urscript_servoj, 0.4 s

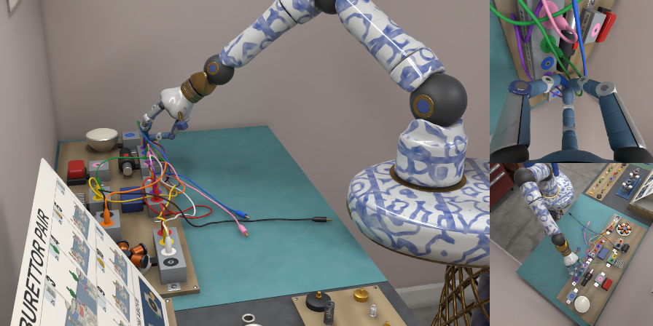R joints 47 51 30 89 -5 -2 -24, 720 -246 932, 76 -7 -64, 64 -9 77, 14, tips 0 -28 147, 8 -3 141, -8 -2 141. Torso joints 538. Base. Camera 407 1186 1476, 4 -91 -41, -100 -4 1
servoj([0.8123, 0.8893, 0.5296, 1.5607, -0.0942, -0.0326, -0.4144])
rq_move(230)
set_thumb([0.000, -0.028, 0.147])
set_index([0.008, -0.003, 0.141])
set_middle([-0.008, -0.002, 0.141])
set_torso([0.538])
set_base([0.000, 0.000, 0.0000])

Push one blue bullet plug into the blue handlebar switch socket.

servoj([0.8050, 0.9129, 0.5267, 1.5574, -0.0978, -0.0566, -0.4149])
rq_move(227)
set_index([-0.008, -0.004, 0.131])
set_middle([0.009, -0.005, 0.130])
set_base([0.000, 0.000, 0.0001])
